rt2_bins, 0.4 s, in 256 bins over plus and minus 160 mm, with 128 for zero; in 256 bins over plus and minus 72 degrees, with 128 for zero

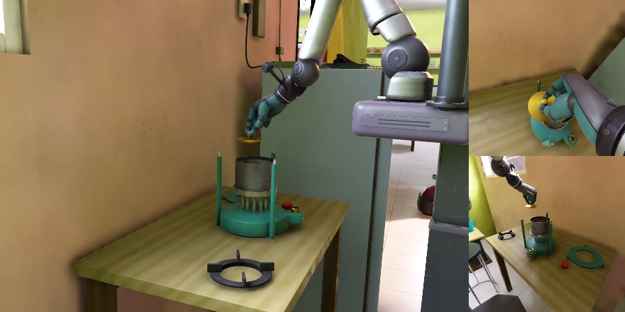R 468 66 319, 27 38 -88, 82 -57 1, 3, tips 15 33 124, 16 57 125, 7 45 63, -10 43 56, -22 42 51. Base. Camera -120 1161 470, 50 -85 -18, -86 -51 2

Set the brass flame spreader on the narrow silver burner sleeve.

0 136 89 96 128 129 134 254 128 128 128 128 128 128 128 128 128 128 128 128 128 128 128 128 128 128
